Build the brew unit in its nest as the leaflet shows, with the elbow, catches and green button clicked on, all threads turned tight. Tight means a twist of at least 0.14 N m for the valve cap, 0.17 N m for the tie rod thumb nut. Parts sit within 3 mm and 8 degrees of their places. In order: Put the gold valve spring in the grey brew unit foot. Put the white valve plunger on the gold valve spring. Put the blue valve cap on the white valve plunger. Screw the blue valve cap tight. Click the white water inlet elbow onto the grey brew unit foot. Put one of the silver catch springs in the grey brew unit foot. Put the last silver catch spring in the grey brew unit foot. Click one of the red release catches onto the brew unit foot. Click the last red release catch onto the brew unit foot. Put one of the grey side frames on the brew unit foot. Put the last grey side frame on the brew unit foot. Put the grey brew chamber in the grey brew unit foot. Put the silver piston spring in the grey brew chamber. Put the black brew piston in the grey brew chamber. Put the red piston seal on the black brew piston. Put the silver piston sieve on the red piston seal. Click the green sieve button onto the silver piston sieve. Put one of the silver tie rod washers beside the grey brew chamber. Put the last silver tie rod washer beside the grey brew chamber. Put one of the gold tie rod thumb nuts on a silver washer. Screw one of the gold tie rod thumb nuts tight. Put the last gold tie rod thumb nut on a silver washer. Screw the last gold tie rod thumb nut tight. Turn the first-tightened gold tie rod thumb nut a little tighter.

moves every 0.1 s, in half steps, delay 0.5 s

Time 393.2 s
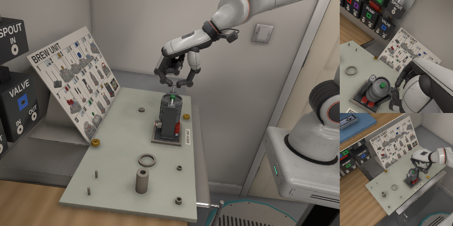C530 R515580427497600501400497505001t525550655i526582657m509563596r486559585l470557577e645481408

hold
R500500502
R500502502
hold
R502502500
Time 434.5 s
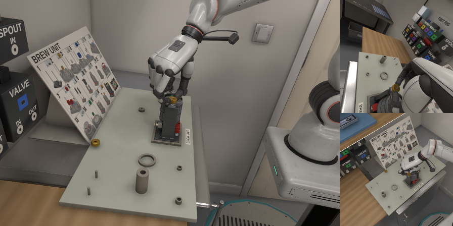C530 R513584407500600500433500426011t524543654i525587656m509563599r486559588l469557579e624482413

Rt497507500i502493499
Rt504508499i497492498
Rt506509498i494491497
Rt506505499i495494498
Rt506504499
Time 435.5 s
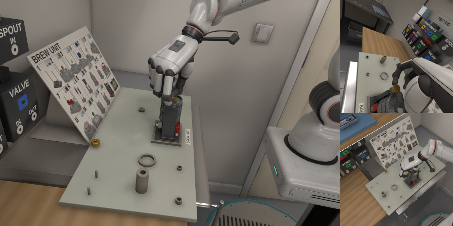C530 R513584407500600500433500426001t512550654i537581656m509563599r486559588l469557579e625482413

Rt509505497i496494497
Ri497494497
Rt503498500i498502500
Rt501496500i499505500
Rt500495500i500505500
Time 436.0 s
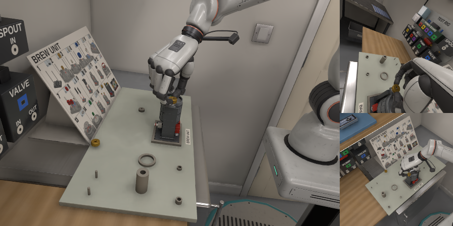C530 R513584407500600500433501426007t519546655i529584656m509563599r486559588l469557579e625482413

Rt496497500i504503500
Rt490500500i509499500
Rt486504500i513496500
Rt488506500i512494500
Rt494507499i505494499
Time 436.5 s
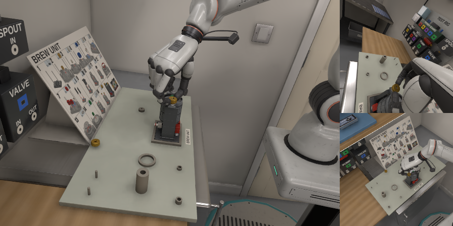C530 R513584407500600500433500426013t524542654i525589656m509563599r486559588l469557579e624482413

Rt502508499i499492498
Rt506509498i495491497
R502500500t507507499i495493498
hold
Rt506503499i495495498
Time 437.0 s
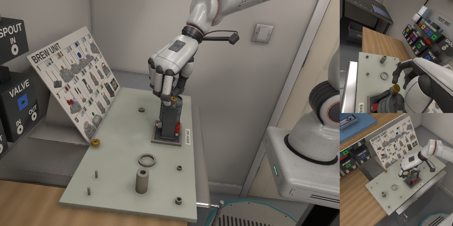C530 R513584407500600500433500426007t508546654i541584656m509563599r486559588l469557579e625482413

Rt507503498i495496497
Rt508503498i494496497
Rt509503498i494496497
Rt510504498i494496497
Rt510505497i495495497
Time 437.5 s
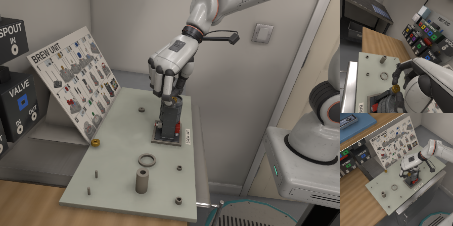C530 R513584407500600500433500426000t512550654i537581656m509563599r486559588l469557579e625482413

Rt509506497
Rt504499500i498501500
Rt502497500i499503500
Rt500495500i499505500
Rt498496500i502504500
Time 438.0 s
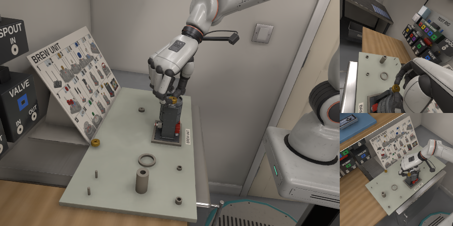C530 R512584407500600500433500426007t520545654i528584656m509563599r486559588l469557579e625482413

Rt492499500i507501500
Rt488503500i512497500
Rt487506500i513494500
Rt492506500i508494500
Rt499507499i501493498
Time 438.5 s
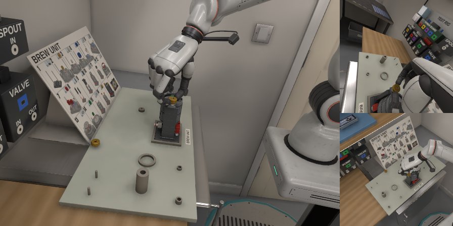C530 R513584407500600500433501426015t523541654i526589656m509563599r486559588l469557579e625482413

Rt504509498i496492497
Rt506509498i495491497
Rt506505499i496494498
Rt506504499i495495498
Rt507503498
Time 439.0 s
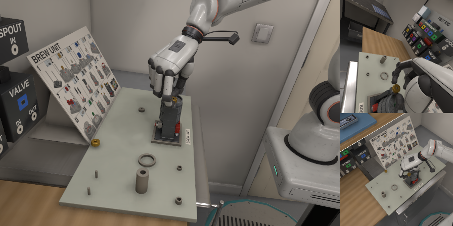C530 R513584407500600500433500426005t509547654i540583656m509563599r486559588l469557579e625482413

Rt508503498i494496497
Rt509504498i494496497
Rt510504498i494496497
Rt510505497i495495496
Rt509506497i496494497
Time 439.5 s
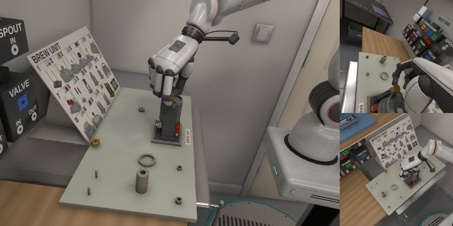C530 R513584407500600500433500426002t512549654i536581656m509563599r486559588l469557579e625482413

Ri497494497
Rt502498500i498502500
Rt501495500i499505500
Rt500495500i501505500
Rt495497500i505502500
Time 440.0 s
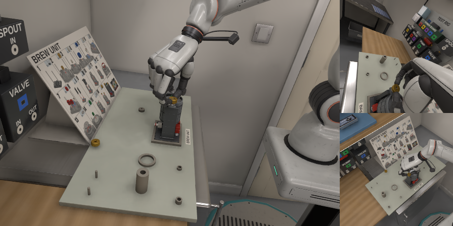C530 R512584407500600500433500426008t522545654i527585656m509563599r486559588l469557579e624482413

Rt489501500i510499500
Rt486505500i513495500
Rt489507500i510494500
Rt496507499i504493499
Rt503508499i498492498
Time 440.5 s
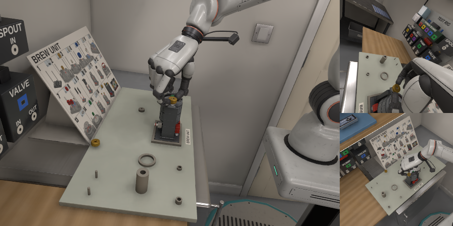C530 R513584407500600500433500426015t523540654i527590656m509563599r486559588l469557579e625482413

Rt506509498i495491497
Rt506506499i495493498
Rt506505499
Rt507504498i495495497
Rt508504498i495495497
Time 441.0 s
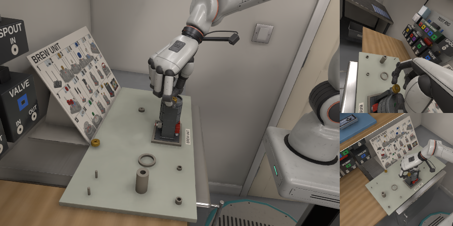C530 R513584407500600500433500426003t510549654i540581656m509563599r486559588l469557579e625482413

Rt509504497i494496496
R502500502t509504497i493495496
Rt509505497i494495496
Rt508506497i495494497
Rt507506497i497494497
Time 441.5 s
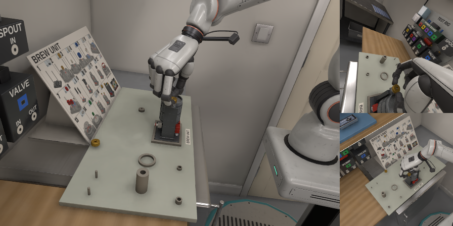C530 R513584407500600500433500426003t513548654i536582657m509563599r486559588l469557579e625482413

Rt502499500i497501500
Rt501496500i499504500
Rt500495500i500505500
Rt497496500i503503500
Rt491499500i508500500
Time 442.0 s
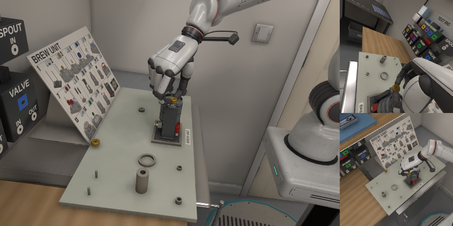C530 R512584407500600500433500426008t524545654i526585656m509563599r486559588l469557579e624482413

Rt486503500i512496500
Rt487506500i513494500
Rt493507500i507494500
Rt500508499i500493498
Rt505509498i495492497
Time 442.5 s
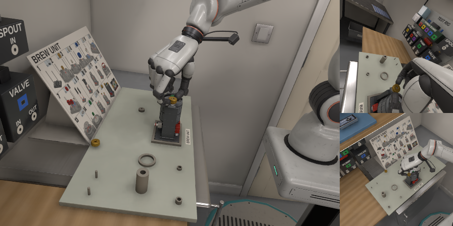C530 R513584407500600500433500426015t521540654i529589656m509563599r486559588l469557579e625482413

Rt506508498i495492497
Rt506504499i496494498
Rt506503499i495495498
Rt507503498i495496497
Rt508503498i494496497
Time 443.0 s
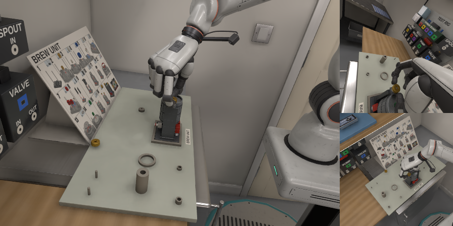C530 R513584407500600500433500426000t510550653i539581655m509563599r486559588l469557579e625482413

Rt508503498i494496497
Rt509504498i494495497
Rt509505498i495495497
Ri497494497
Rt506506497i498494497
